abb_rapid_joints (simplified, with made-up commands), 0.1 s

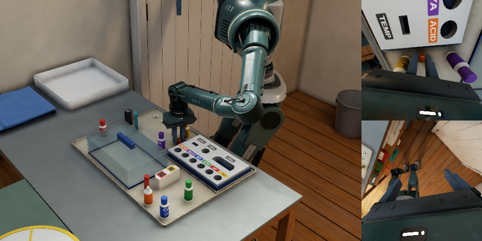R joints -7 118 27 129 123 -87 46, 306 -294 350, 0 0 -100, 0 -100 0, 110. L joints 17 65 -45 122 56 -83 158, 320 298 24, 0 0 -100, 94 35 0, 19. Torso joints 439. Base. Camera 353 1710 985, -2 -85 -53, -100 3 0
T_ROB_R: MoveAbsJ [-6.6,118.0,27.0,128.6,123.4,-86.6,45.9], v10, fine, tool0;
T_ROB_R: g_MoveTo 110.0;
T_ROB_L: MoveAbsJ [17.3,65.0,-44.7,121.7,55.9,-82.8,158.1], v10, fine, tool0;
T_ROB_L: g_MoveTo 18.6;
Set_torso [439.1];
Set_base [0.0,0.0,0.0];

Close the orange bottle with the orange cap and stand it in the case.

T_ROB_L: MoveAbsJ [17.8,65.6,-44.1,122.7,56.9,-83.6,158.4], v40, fine, tool0;
T_ROB_L: g_MoveTo 0.0;
